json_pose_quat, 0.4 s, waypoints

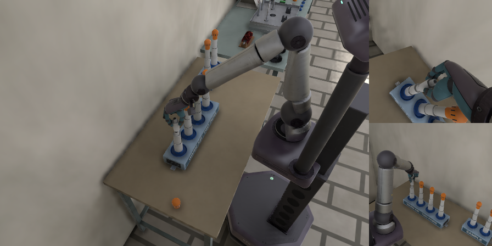R 455 287 1029, -1 1 -100, 84 55 0, 19, tips 16 27 124, 24 60 126, 6 62 125, -10 43 56, -22 41 51. Base. Camera -74 784 1884, 44 -47 -77, -77 -64 -6
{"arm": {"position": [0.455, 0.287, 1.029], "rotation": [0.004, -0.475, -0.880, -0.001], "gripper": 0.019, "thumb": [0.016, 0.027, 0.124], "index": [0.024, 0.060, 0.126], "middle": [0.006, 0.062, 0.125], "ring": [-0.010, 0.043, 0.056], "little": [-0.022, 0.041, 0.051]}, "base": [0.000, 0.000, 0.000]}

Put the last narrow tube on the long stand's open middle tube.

{"arm": {"position": [0.456, 0.288, 1.018], "rotation": [0.017, -0.474, -0.880, -0.019], "gripper": 0.004, "thumb": [0.018, 0.050, 0.117], "index": [0.021, 0.045, 0.120], "middle": [0.006, 0.053, 0.121], "ring": [-0.011, 0.043, 0.056], "little": [-0.021, 0.041, 0.051]}}
